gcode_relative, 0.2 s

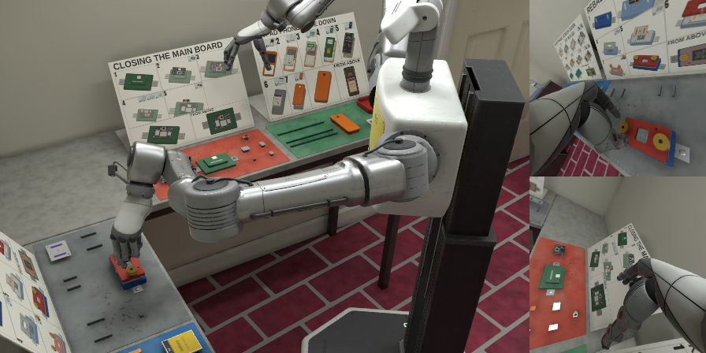R 483 -475 240, 0 0 -100, 100 0 0, 104, tips 9 -10 133, 25 112 135, 7 113 135, -11 113 131. L 686 224 79, 1 0 -100, -16 -99 0, 21, tips 14 -24 134, 16 -77 136, 7 -47 80, -11 -43 71. Base. Camera 278 1295 1096, 7 -81 -58, -100 -9 1

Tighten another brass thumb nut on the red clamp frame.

T2 G91 G1 X-3.7 Y5.5 Z-5.6 A-0.3 B0.3 C6.1 S21.2
